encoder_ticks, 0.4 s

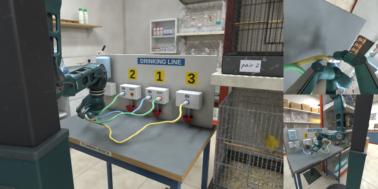R joints 7 -14 111 3 -97 -63, 347 64 920, 37 57 -73, 42 60 68, 23, tips 0 30 107, 13 8 152, -12 7 151. Torso joints 845. Base. Camera -443 -371 1236, 95 21 -24, 21 -98 -2
2127,1884,3316,2083,949,1337,23,0,30,107,13,8,152,-12,7,151,845,0,0,2048

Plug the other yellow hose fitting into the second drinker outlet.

2161,1897,3369,2081,894,1505,8,0,30,107,-10,-6,135,10,-5,136,845,0,0,2048
